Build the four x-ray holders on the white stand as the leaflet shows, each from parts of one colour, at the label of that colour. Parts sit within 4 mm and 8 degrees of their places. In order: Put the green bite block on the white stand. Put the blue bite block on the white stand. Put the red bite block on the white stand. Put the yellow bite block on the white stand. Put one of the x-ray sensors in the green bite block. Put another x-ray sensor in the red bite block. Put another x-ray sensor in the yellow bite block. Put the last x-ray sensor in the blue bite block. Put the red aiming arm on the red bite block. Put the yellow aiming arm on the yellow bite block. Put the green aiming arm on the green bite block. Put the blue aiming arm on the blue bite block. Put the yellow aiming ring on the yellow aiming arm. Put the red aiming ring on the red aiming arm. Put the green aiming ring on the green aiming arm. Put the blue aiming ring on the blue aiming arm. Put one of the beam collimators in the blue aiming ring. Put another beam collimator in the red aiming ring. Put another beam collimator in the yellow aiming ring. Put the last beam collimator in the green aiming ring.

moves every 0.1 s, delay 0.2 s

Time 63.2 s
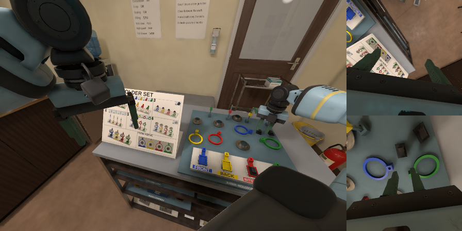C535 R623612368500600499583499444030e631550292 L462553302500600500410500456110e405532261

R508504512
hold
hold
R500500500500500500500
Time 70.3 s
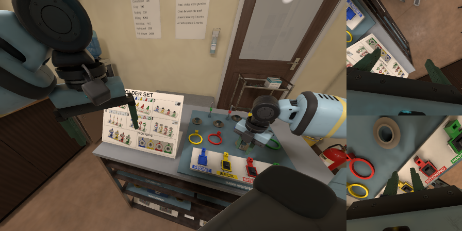C535 R580608333500600499548499413030e636542282 L461553303501600500410501456110e405532261

R534500520501541499500
R533501520501541499500
R532501520500541500500
R532501521500540500500
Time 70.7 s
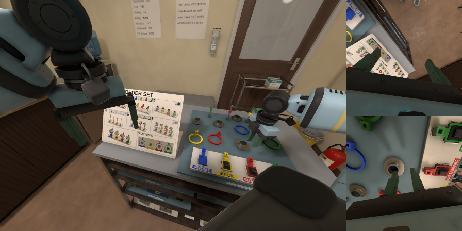C535 R595608342500600500487500401030e637539279 L461553303500600500410501456110e405532261

R534502521500541499500
R534503521500541500500
R535503522500541500500
R537504524500541499500
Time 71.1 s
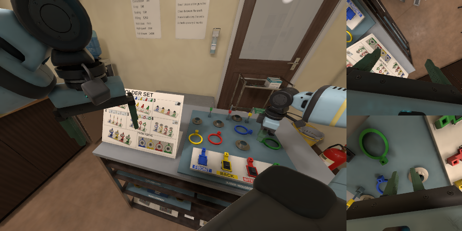C535 R610608351500600499431500428030e637540281 L462553303500600500410501456110e405532261

R539505525500539499500
R541506526501538499500
R540507525501534499500
R536507523500527500500
